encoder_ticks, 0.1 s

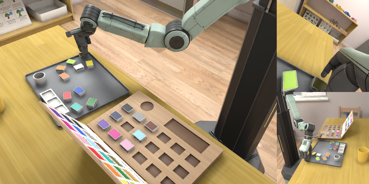R joints 35 34 73 -29 -84 51, 587 -469 896, 0 0 -100, 0 -100 0, 21, tips 19 28 149, 20 85 150, 8 52 89, -13 49 80. Torso joints 663. Base. Camera 865 564 1607, -36 -64 -68, -87 49 0
2451,2437,2876,1715,1091,2634,21,19,28,149,20,85,150,8,52,89,-13,49,80,663,0,0,2048

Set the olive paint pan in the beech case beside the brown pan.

2451,2435,2877,1715,1092,2634,21,19,29,149,20,83,150,8,52,89,-13,49,79,663,0,0,2048
